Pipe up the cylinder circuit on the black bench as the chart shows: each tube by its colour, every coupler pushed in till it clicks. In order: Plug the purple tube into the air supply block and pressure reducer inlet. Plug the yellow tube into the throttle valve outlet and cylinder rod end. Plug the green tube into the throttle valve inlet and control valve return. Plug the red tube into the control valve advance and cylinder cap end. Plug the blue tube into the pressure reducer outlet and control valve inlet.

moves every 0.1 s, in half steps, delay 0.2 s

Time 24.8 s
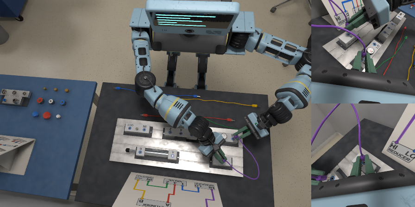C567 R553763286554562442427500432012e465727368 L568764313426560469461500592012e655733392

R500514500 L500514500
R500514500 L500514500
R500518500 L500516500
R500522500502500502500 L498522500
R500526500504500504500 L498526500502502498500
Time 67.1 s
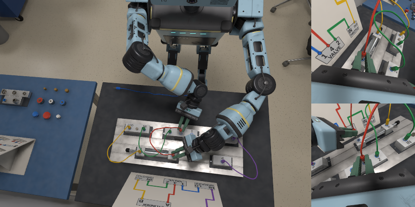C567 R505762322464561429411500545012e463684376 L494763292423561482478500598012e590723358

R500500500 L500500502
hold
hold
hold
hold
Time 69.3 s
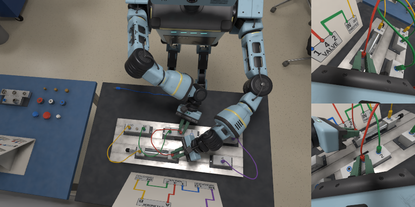C567 R505769321464560429411501546012e464693373 L493770294422560482477500597012e589728359

R500528500510498496500 L500528500504502494500
R500524500508498498500 L500522500
R500510500504500500500 L500510500502500498500
R498502500500500500516 L500500500500500502516
R498500500
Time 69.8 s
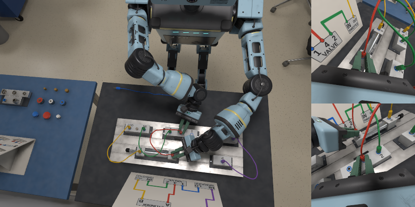C567 R505770321464560429411501546012e464693373 L493770293422560482478500597012e589728359

hold
hold
hold
L500500500
hold
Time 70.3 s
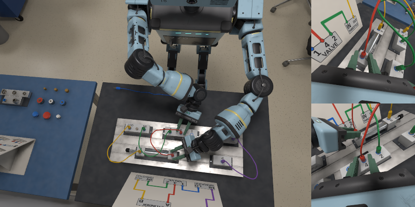C567 R505769321464560429411501546028e463693373 L493770294422559482478500597028e590728359

R500500500
hold
R502498504500500500497 L504496500500500500497
R506490512 L514482504
R511480524502498500500 L524466507500500498500
R515470534506494498500 L534450511502500494500
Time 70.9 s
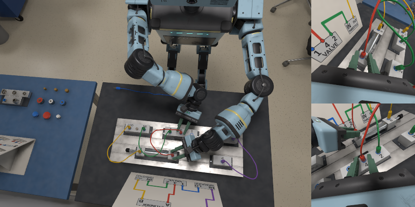C567 R505769321464560429411501546025e463692374 L494769294422560482478500597025e590728359

R513468538510488496500 L536444515504502490500
R507474534516480494500 L530452515504504482500
R501482526522474491500e446464511 L520466515505506478500
R495486522524472491500 L516472514505506476500
R495486522524470493500 L514478516505506476500
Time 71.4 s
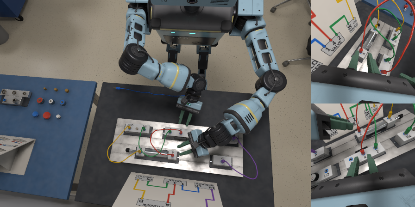C567 R508762330474568431406500535025e458686375 L502756297428567485479500598025e599718358

R493488522524472495500 L514476518503506476500
R489490522524472495500 L513480520503506476500e486454498
R485490522526472497500 L511480522503506476500
R481492525526472497500 L511482524505506476500
R479492527526470499500 L513484526505506476500
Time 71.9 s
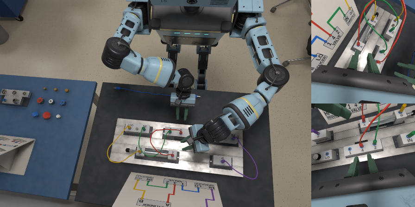C567 R506758336495582444400501509025e442679379 L506750302444582491484500599025e596706357

R477492527524470501500 L513484528503506476500
R473492529524472503500 L513486532503506474500
R467494531524472503500 L513486536503506476500
R463494531524472505500 L511488538501506476500
R459496533524472507500 L511492540501506476500
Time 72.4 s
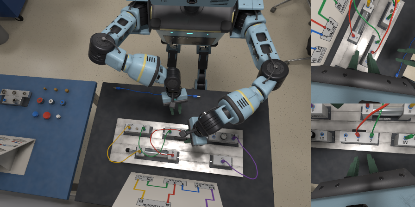C567 R499756343507593464402500482025e428678384 L509746309464593496490500599025e592697357

R455496535524470507500 L511492542501506476500
R449498537524470509500 L513492546503506476500
R445500539522472509500e467502521 L511494550503506476500
R441500542522472511500 L511496554501506476500
R437500542522472513500 L513498556499506476500
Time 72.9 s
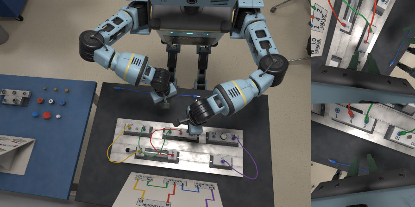C567 R487755353507599487410501457025e417680389 L513743321485599500495500600025e589690358

R435502544522470513500 L513498558501506476500
R431504544520470515500 L514502560501506474500e482476506
R429504544518472516500 L512506560501506474500e480474509
R427506544518472518500 L514508562499506476500
R427508546516472518500e479498523 L514510562499506476500
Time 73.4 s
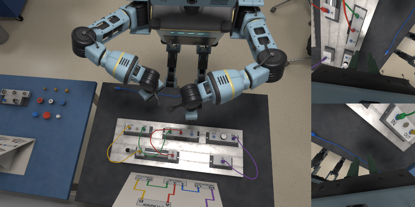C567 R470755364495600506425500434025e408681395 L516744336508600500501500600025e586683359

R427508544517472520500 L514512560499506476500
R427510544515472520500 L514516560501506476500
R427512542515470520500 L512520560499506476500
R429514540513470522500 L511520558499506476500
R433516538511472522500e486502516 L513526556499506476500
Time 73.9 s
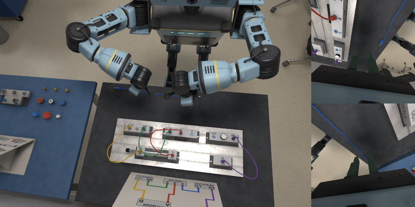C567 R450758376476596517445500417025e400681402 L520747352530595498506500600025e580679361

R435518536511472522500e488502514 L513530552499506476500
R437520536511472524500 L513534550497506476500
R437526536509472524500 L513542550497504476500
R435536536507472522500 L513556550497504476500
R439542532505474520500 L515566546497506480500
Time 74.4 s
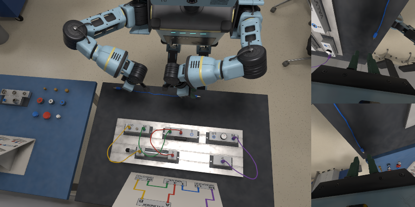C567 R432763386452586516469500405025e396683407 L524755367550586494511500599025e569680362

R449544527502484514500e476542517 L513572536500504488500e462538501
R464542519500492508500e476544517 L513568526500502494500e474538499
R478536511 L508558514e482530498
R488526504500498502500 L506542506e490522496
R494518502e494518502 L504528502
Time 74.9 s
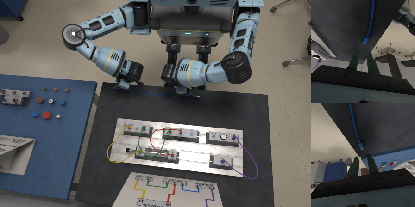C567 R419774393439579510484500401025e390692411 L527772376561579491515500599025e558689362

R498510502e496516502 L502518502
Re498508502
R500502500 L500502500500500500500
hold
L500498498
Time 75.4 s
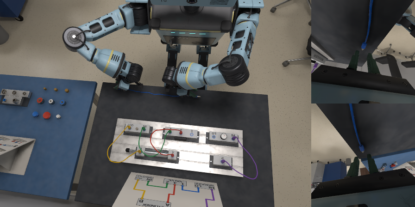C567 R417777393439578509485500401025e389696411 L528778377561579491515500599025e556693362

hold
hold
R500508500 L500508498
R500518498500502498500 L502518498
R498528498e498524498 L502526498e498508500
R498530498e496534500 L500528498500498500500e492520500
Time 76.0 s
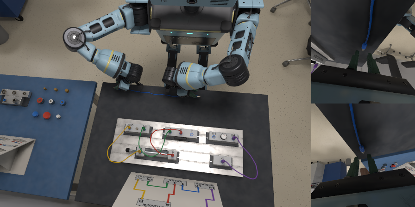C567 R418779393439579509485500401025e389696411 L528779376561579491515500599025e556693362

R500528500e498528498 L500526498
R500522502 L502520500
R500514500 L500512500
R500510500 L500510502
L500506500
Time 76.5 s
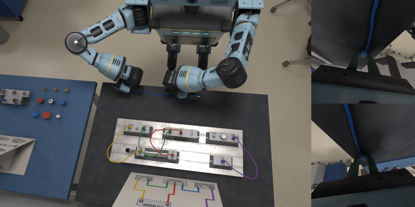C567 R417785393440579510484500401025e388702411 L528785376561579492514500599025e555698361

hold
hold
R500504500500500500475 L500500500500500500475
hold
hold
hold
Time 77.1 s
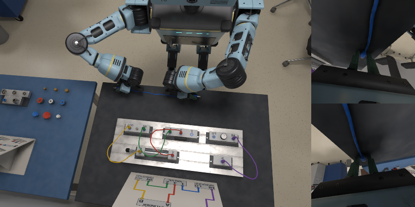C567 R417786393439579509484499401017e389703410 L529786376561579491514500599015e555698362

hold
hold
R504486502502500498500 L494484500
R510466500 L490464500
R518442494 L490442498
R528428489500502498500 L490428496500498502500
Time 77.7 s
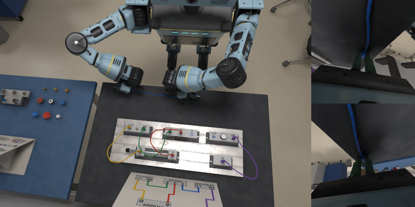C567 R418784393440579510484500401012e389703410 L528784376561579491514500599012e555698362

R540416483500506494500 L492416490502496508500
R547414477498510488500e512450496 L494414486502492512500
R557420471496516482500e514452494 L499420480502486518500
R563428466493520476500e512460496 L503428476503482524500
R565440464493522472500e512468496 L507438472501480528500
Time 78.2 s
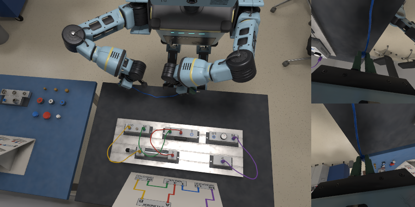C567 R428764389446583511479500402012e390693410 L525764374555583495509500600012e561686362

R567450462491522470500 L511448470499480530500
R569458458489522472500 L515458468499480530500
R571462456489522472500 L517462466499480528500
R575470452487524474500 L519470463497480528500
R577474450485524474500e523486477 L519474459495480528500e582492512
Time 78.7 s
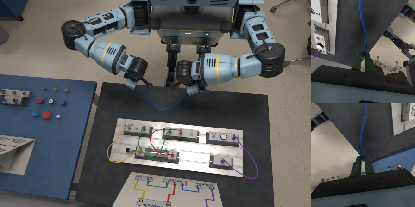C567 R446749379471595513460500408012e394685408 L528749366531595503491500600012e583677362

R577480450483522474500e523488477 L523480459495480528500
R575484450483522474500e519494479 L523482459493480528500
R577488448483522474500e521498477 L523488457493480530500
R575492448481522476500e523502475 L523492455491480528500
R575496448479522477500e521502477 L523494455491480528500
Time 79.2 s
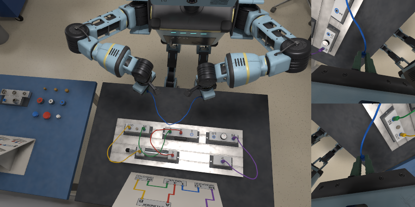C567 R467742366496600503441500419012e400682401 L534743356505600501473500596012e605677365

R573498448477522477500 L521496457489480528500
R569500448477522479500 L519500459487480526500
R567502448477522481500 L519502457487480526500
R563504450475524481500 L517504458487480526500
R559508450475524481500e527500479 L517506460485480526500
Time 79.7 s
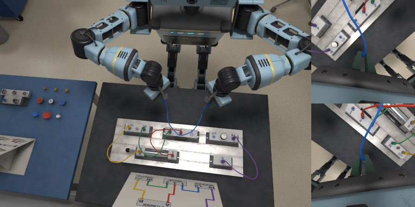C567 R486741352516597483426500433012e407682395 L539742344480597489455500589012e623682370

R557510453474522483500 L515508462483480524500
R553512453474522485500 L513512462483480524500
R549516455474522485500 L511516462483480524500
R545516455472522487500 L509516464481480523500
R541520459472522487500 L507518466481480523500
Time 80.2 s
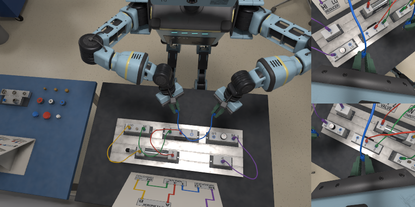C567 R502744339525588458413501450012e416683388 L543744333461587470439500579012e635690376

R537522459472524489500 L507522466479480523500e522530513
R533528459470524491500 L507526466479480521500
R533530461470522491500 L507530466478480519500
R529538461474518493500e545544473 L503538466480484517500e508528502
R523546461480514495500e543544477 L503544466484488512500e500548498
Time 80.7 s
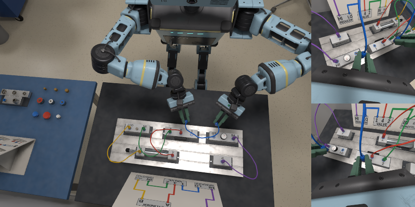C567 R513750328522571433405500469012e426691380 L545750324453571447425500566012e642698380

R515546468488508498500 L501542470490494506500e496546494
R507538476 L501540476496496504500
R502530486 L500528484
R500518492 L500518492
R500508496
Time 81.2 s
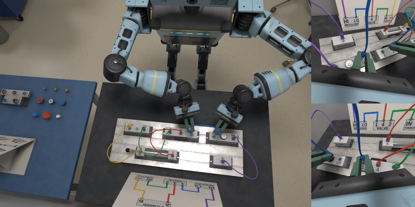C567 R517760319518562423403500478012e436701375 L546761316452562437420500560012e641708379

L500502498
hold
hold
hold
hold
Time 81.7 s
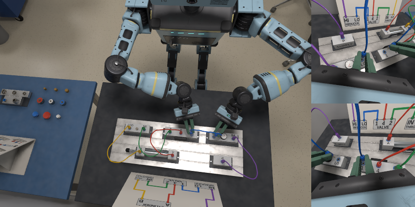C567 R517762318518562423403500477012e436703375 L546763315452561437420500560012e641710379

R504504502 L498504502
R508508504498500498500 L496510502
R510512504 L494514502498500500500
R506512504 L496514502
R504512502 L500514502
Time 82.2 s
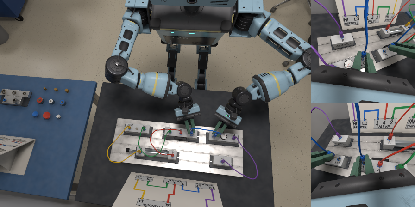C567 R518763319518561423403501477012e437704375 L545764316452561437420500560012e641711378

R502514500 L500516500
R500516500 L500516500
R500514500 L500514500
R500514500 L500516500502500500500
R500520500502500502500 L500522500
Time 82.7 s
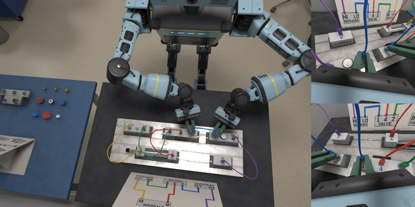C567 R519767319518561423403501477012e438707375 L545768316453561436420500560012e640714378

R500526500504500502500e508506498 L500526502504500498500e494502494
R500528500506500500500 L500528502
R500532500 L500532502506500496500
R500530500508500502500 L500532502
R500528500508500502500 L500528502
